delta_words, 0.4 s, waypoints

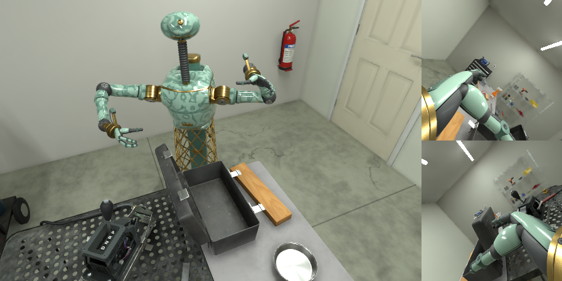R -327 654 859, 100 3 -3, -3 -6 -100, 81, tips 13 -10 103, 18 89 104, 3 90 105. L 142 473 898, -53 -1 -85, -85 -1 53, 81, tips 12 31 89, 18 -110 90, 3 -110 91. Camera 905, -2 63 78, 100 4 0

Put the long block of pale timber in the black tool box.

R down 25 tipaway 0 L down 25 tipaway 0t500500500i500500500m500500500
